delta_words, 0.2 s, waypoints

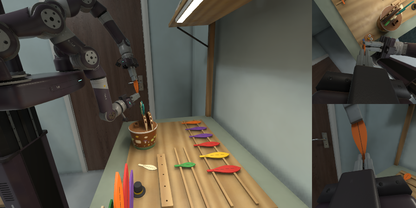R -129 208 860, 56 -18 81, 78 -22 -59, 8. L -136 111 892, 24 92 -32, -62 -11 -78, 2. Base. Camera 413, -2 30 96, 100 6 0

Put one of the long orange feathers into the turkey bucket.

R right 0 tipaway 0 open 16 L right 0 tipaway 0 close 2 B500500500
